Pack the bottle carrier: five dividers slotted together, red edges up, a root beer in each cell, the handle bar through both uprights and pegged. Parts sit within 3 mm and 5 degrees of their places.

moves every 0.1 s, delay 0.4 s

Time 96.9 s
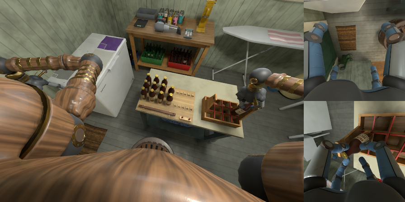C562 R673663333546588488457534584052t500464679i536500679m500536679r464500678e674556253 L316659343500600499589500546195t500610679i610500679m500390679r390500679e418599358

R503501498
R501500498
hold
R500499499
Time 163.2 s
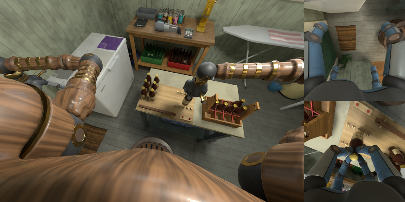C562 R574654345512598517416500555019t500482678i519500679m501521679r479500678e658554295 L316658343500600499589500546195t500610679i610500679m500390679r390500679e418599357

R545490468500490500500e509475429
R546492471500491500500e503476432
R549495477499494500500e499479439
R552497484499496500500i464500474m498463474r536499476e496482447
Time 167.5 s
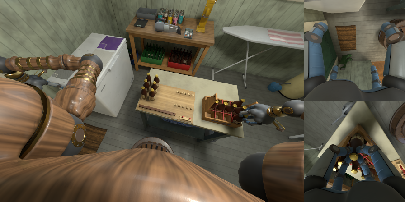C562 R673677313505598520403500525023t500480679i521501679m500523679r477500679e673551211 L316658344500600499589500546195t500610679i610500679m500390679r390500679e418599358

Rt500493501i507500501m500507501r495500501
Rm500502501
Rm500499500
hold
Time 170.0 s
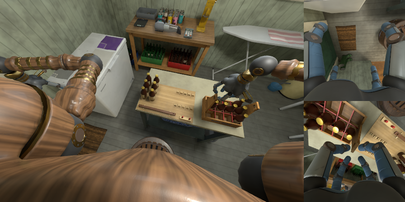C562 R614647345503599512415496552042t500469679i530500679m500531679r469500679e670535260 L316658343500600499589500546195t500610679i610500679m500390679r390500679e418599358

R454506527499506502500e477514552
R454506526499506502500e474516550
R454506526499506501500e471514548
R454506527499506501500e468515547
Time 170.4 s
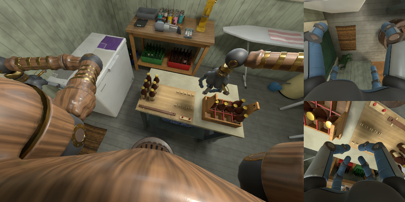C562 R593649358503600509420497560042t500469679i530500679m500531679r469500679e662540284 L316658343500600499589500546195t500610679i610500679m500390679r390500679e418599358

R454506527499506501500e468516543
R454506527500506501500e465516541
R455506527500506501500e463515538
R455505527499506501500e459514537
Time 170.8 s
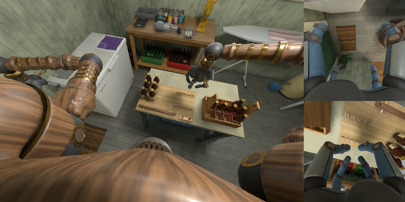C562 R572652370502600506427497568042t500469679i530500679m500531679r469500679e649546306 L316658343500600499589500546195t500610679i610500679m500390679r390500679e418599357

R455506526499506501500e458514534
R455506527500507501500e457514531
R455506527500507501500e455517529
R454506526500506501500e454516526
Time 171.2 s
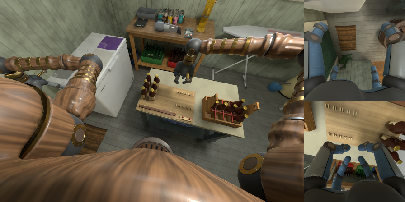C562 R552655382502600504434498575042t500469679i530500679m500531679r469500679e632552323 L316658343500600499589500546195t500610679i610500679m500390679r390500679e418599357

R455506526500506501500e451514524
R457509526500506501500e449516521 Le500502500
R459513525500505501500e448520519
R469517518500504501500e460521512
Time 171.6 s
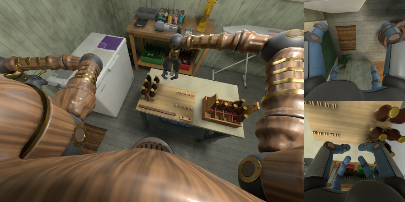C562 R531659394501600501442500581042t500469679i530500679m500531679r469500679e613558335 L317659343500600499589500546195t500610679i610500679m500390679r390500679e419599357

R485520509e476517506
R497516502e490512502
hold
R503501498501500500500
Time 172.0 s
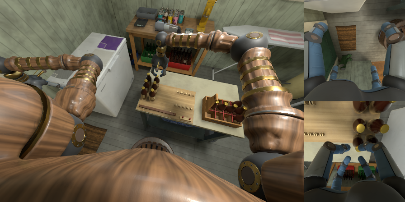C562 R513664404500600498449502586042t500469679i530500679m500531679r469500679e592565342 L317658343500600499589500546195t500610679i610500679m500390679r390500679e419599357

hold
hold
hold
hold
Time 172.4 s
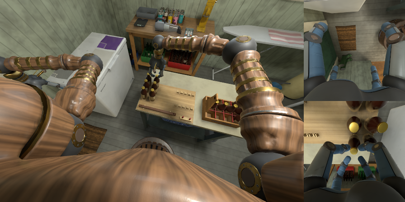C562 R512668405500600499449501586042t500469679i530500679m500531679r469500679e590567343 L317658343500600499589500546195t500610679i610500679m500390679r390500679e419599357

R502499498
hold
R502499499
hold
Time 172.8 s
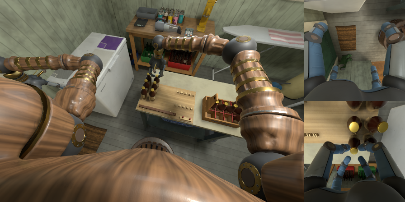C562 R512669405500600500449501586042t500469679i530500679m500531679r469500679e590567343 L317658343500600499589500546195t500610679i610500679m500390679r390500679e419599357

hold
R500510498t500503500i497500500m500497500r504500500
R500521498t500505500i495500500m500495500r506500500
R501518498t500505500m500495500r506500500
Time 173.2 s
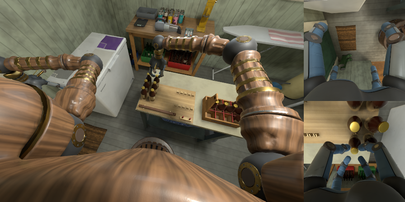C562 R512669405500600500449500586042t500469679i530500679m500531679r469500679e591567343 L317658343500600499589500546195t500610679i610500679m500390679r390500679e419599357

R501509499t500505500i495500500m500495500r506500499
Rt500505500i495500500m500495500r506500499
Rt500505500i495500500m500495500r506500500
Rt500505500i495500500m500495500r501500500
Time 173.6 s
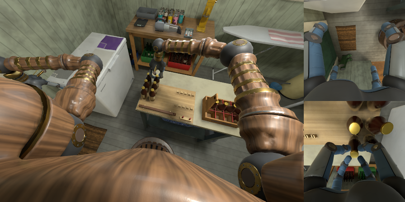C562 R512675405500600499449501586034t500474679i527500679m500527679r474500679e590572343 L317658343500600499589500546195t500610679i610500679m500390679r390500679e419599357

Rt500505500i494500500m500499500
Rt500505497i492500496m500491496r510500495
Rt500514491i480500487m500478487r524500487
Rt500518488i474500482m500472482r529500482
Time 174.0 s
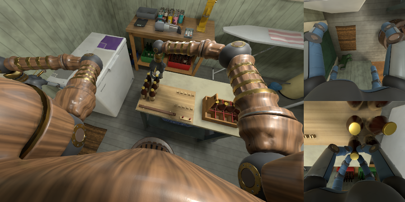C562 R512676405500600500449500586024t500479679i522500680m500523680r478500680e590572343 L317658343500600499589500546195t500610679i610500679m500390679r390500679e419599357

Rm500473483r527500483
Rt500516490i475501484
R501496498m499474484r526500484
R501486498
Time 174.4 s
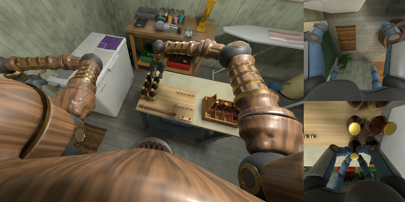C562 R512676405500600500449500586021t500481678i520499678m500521679r480500679e590572343 L317658343500600499589500546195t500610679i610500679m500390679r390500679e419599357

R504474498t500517490i474501484m499472483r528500483e502486501
R516467494t500520488i470501480m499469480r531500480e516480497
R531465489t500522486i467501477m499466477r534500477e529480493
R543474485t500523485i466502476m499465475r536500475e539484488 Le501497501
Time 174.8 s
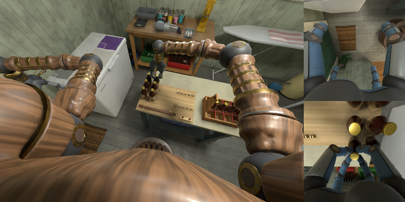C562 R512674405500600500449501586021t500481678i520499678m500521679r480500678e590571342 L317658343500600499589500546195t500610679i610500679m500390679r390500679e419599357

R550485483e542488484
R552491482e542492481
R551492482e541494479
R551491482e538492478
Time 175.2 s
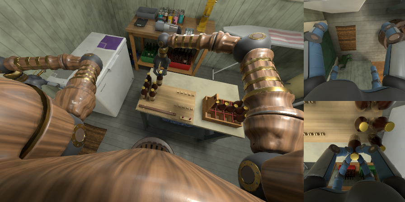C562 R521662402500600500449500586020t500481678i520499678m500521678r480500678e599563341 L317658343500600499589500546195t500610679i610500679m500390679r390500679e419598357

R551490482e537492476
R551490482e535493475
R551489482e533492474
R552491482e532493472
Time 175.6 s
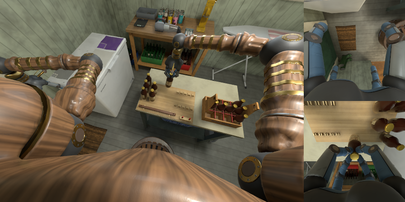C562 R543660395500600500449499586020t500482678i520499678m500521678r480500678e619560332 L317659343500600499589500546195t500610679i610500679m500390679r390500679e419599357

R551491482e530493471
R551491482e528492470
R551490482e525493471
R551490483e525494468
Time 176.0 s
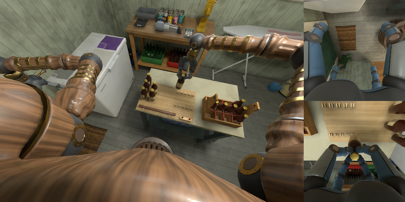C562 R569655387500600500449500586020t500482678i520499678m500521678r480500678e640553316 L316658343500600499589500546195t500610679i610500679m500390679r390500679e418598357

R551491483e522495469
R551491482e520494469
R551490482e519494468
R551491481e517495468
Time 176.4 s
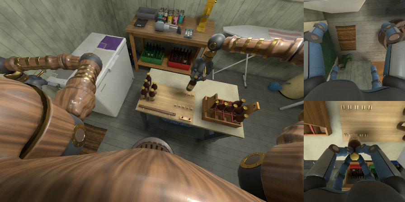C562 R591652380500600500449500586020t500482678i520499678m500521678r480500678e653549301 L316658343500600499589500546195t500610679i610500679m500390679r390500679e418598357

R550492481e515496469
R549494479i466503476m498465476r535500476e514499469
R549496477e513499468
R548499475e511499469
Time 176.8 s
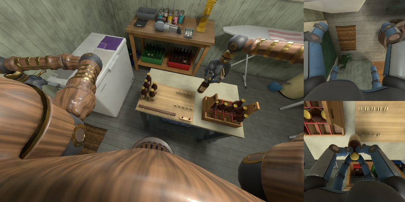C562 R614649373500600500449500586020t500482678i520499678m501521678r480500678e663546285 L316658343500600499589500546195t500610679i610500679m500390679r390500679e418598358

R547500475e510500469
R547500474e509502469
R547501474e507502472
R545504475e506504473
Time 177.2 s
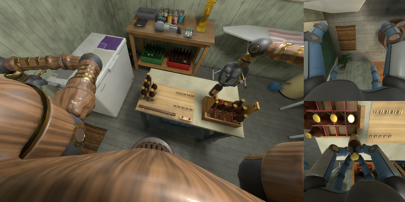C562 R636648364500600500449500586020t500482678i520499678m500521678r480500678e669545269 L316658343500600499589500546195t500610679i610500679m500390679r390500679e418598358

R541507477e505507478
R526512484e503509488
R511515493e501509499
R502509498e500506504
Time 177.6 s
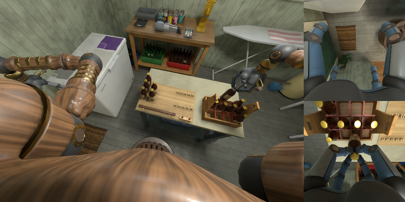C562 R657649353500600500449500586020t500482678i520499678m500521678r480500678e673546255 L316658343500600499589500546195t500610679i610500679m500390679r390500679e418598358

Re500502503
hold
Ri466504476m498464475
hold
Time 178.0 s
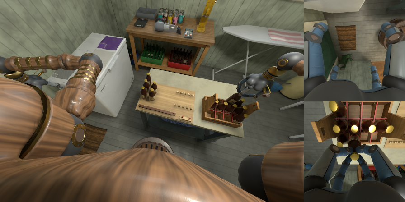C562 R665656349500600500449500586020t500482678i520499678m500521678r480500678e674550251 L316658343500600499589500546195t500610679i610500679m500390679r390500679e418598358

hold
hold
R498497500
hold
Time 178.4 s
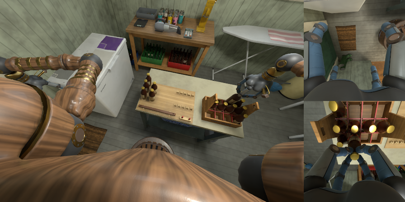C562 R665656349500600500449500586020t500482678i520500678m500521678r480500678e674550251 L316659343500600499589500546195t500610679i610500679m500390679r390500679e418598358

hold
hold
R499506498501500500500
R500514498
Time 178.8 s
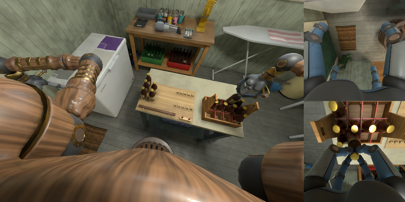C562 R664656349500600500449500586020t500482678i520500678m500521678r480500678e674550251 L316659343500600499589500546195t500610679i610500679m500390679r390500679e418598358

R500517499e500512505
R500517499e499510508
R499519499e500512506
R499518499501500500500e500513505
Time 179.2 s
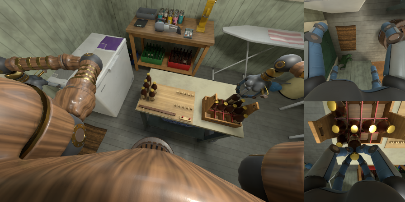C562 R664659349500600500449500586020t500482678i520500678m500521678r480500678e674553251 L316659343500600499589500546195t500610679i610500679m500390679r390500679e418598358

R499518498e500513506
R499520498e500515507
R500515500e499511506
R499513498e499510506
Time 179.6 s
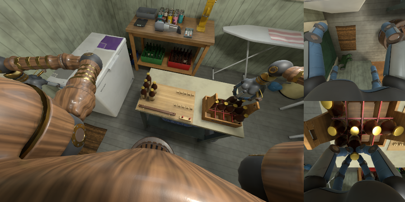C562 R665668349500600501449499586020t500482678i520500678m500521678r480500678e674558252 L316658343500600499589500546195t500610679i610500679m500390679r390500679e418598358

R499505499
hold
Rt500522486i466504475m498464474
hold
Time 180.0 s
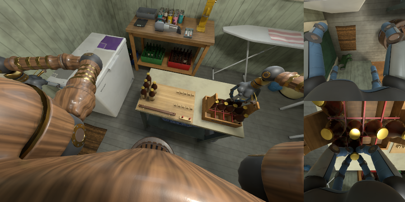C562 R665676349500600501449499586020t500482678i520500678m500521678r480500678e674562253 L316658343500600499589500546195t500610679i610500679m500390679r390500679e418598358

R500501499t500517490i473503483m498471482r527500483
Rt500506497i490501495m499490495r510500495
Rt500499500i501500500m500501500r499500500
Rt500499500i501500500m500501500r499500500
Rt500498500i501500500m500501500r499500500
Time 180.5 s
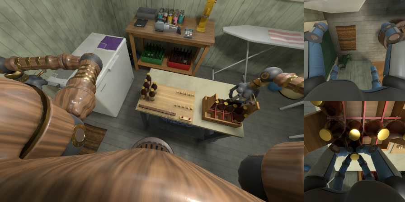C562 R665676349500600501449499586021t500481678i520500678m500522678r480500678e674562254 L316658343500600499589500546195t500610679i610500679m500390679r390500679e418598358

Rt500498500i502500500m500501500r498500500
Rt500494500i505500500m500505500r494500500
Rt500491500i509500499m500509499r491500499
Ri508500500m500506500r493500500
Ri505500500
Rt500499501i501500501
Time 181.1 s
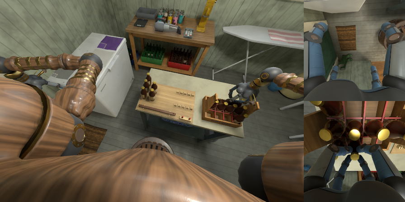C562 R665677349500600501449499586027t500478678i523500679m500524679r477500679e674562254 L316658343500600499589500546195t500610679i610500679m500390679r390500679e418598358

hold
R499498499
hold
R500496499
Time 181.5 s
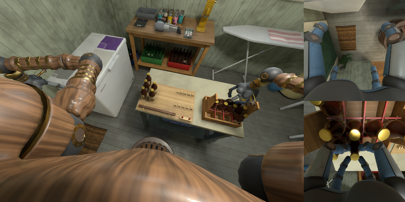C562 R665677349500600501449499586042t500470679i531500679m500531679r470500679e674562254 L316658343500600499589500546195t500610679i610500679m500390679r390500679e418598358

R499487499
R497476499
R488465500e499478503
R478458502
R468458503
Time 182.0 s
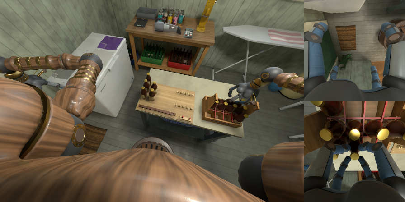C562 R664674349500600501449499586042t500470679i530500679m500531679r470500679e674561253 L316658343500600499589500546195t500610679i610500679m500390679r390500679e418598358

R463462504
R459468505e495479516
R455474505e494481520
R451484506e494490523
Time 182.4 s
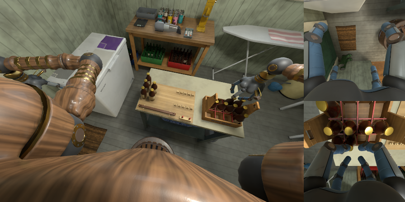C562 R656657350500600501449499586042t500470679i530500679m500531679r470500679e674550252 L316657343500600499589500546195t500610679i610500679m500390679r390500679e418598358

R448493506e493498528
R448499505e492501531
R448502505e491503533
R448503506e489505536
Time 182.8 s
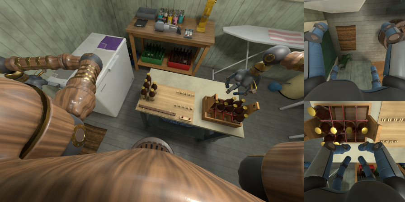C562 R636646353501600501449499586042t500470679i530500679m500531679r470500679e672542259 L316658343500600499589500546195t500610679i610500679m500390679r390500679e418598358

R448504506e487507538
R448505505e485509539
R448506505e484507538
R448506505500500501500
